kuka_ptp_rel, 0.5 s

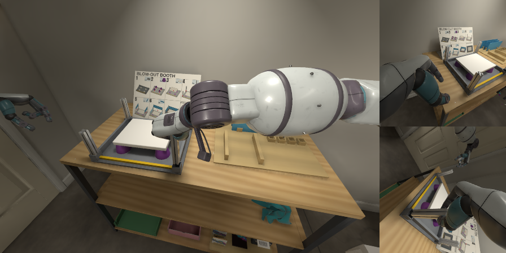R joints 123 47 -90 133 49 -62 14, 640 -19 196, 56 -18 -81, 31 95 1, 7, tips 21 38 153, 24 77 155, 9 56 79. L joints 93 48 -25 49 94 -96 -23, 824 522 189, -28 -50 -82, -87 49 0, 25, tips 22 -26 154, 22 -90 155, 9 -54 93. Torso joints 407. Base. Head -9 36. Camera 233 -13 534, 80 -12 -59, -15 -99 0

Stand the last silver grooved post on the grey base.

R: PTP_REL {A1 -1.52, A2 0.01, A3 -0.27, A4 0.23, A5 -2.42, A6 -0.31, A7 1.63}
R: GRIP(0.2)
L: GRIP(25.5)
